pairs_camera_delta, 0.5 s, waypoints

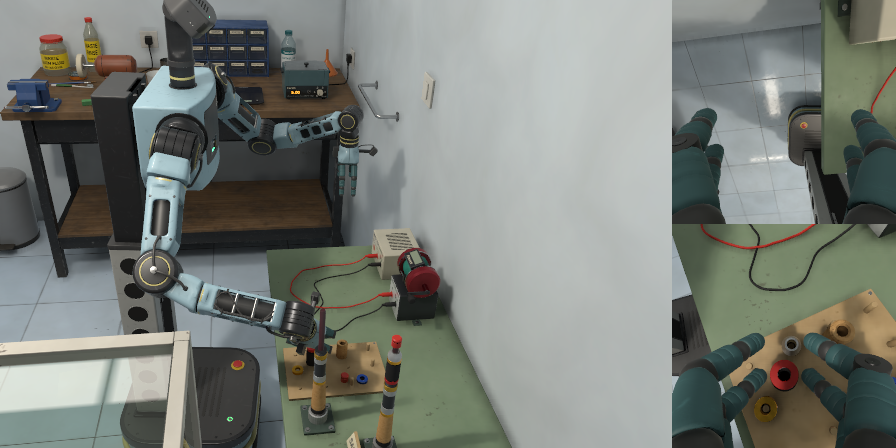R -54 284 1450, 13 37 92, 96 19 -21, 33, tips 19 -24 131, 19 25 131, -19 24 131, -19 -24 131. L 34 -134 1922, -5 85 52, 4 52 -85, 112, tips 19 66 131, 19 -66 131, -19 -66 131, -19 66 131. Base. Camera 1810, 5 -85 -52

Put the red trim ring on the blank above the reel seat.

R: position x=+0 y=-1 z=+2 rotation rx=-0.4 ry=+0.0 rz=+0.2 grip=-11 thumb thumb_x=+0 thumb_y=+7 thumb_z=-1 index index_x=+0 index_y=-7 index_z=-1 middle middle_x=+0 middle_y=-5 middle_z=+0 ring ring_x=+0 ring_y=+7 ring_z=-1 | L: position x=+0 y=+0 z=+0 | base forward=+0 left=+0 turn_left=+0.0
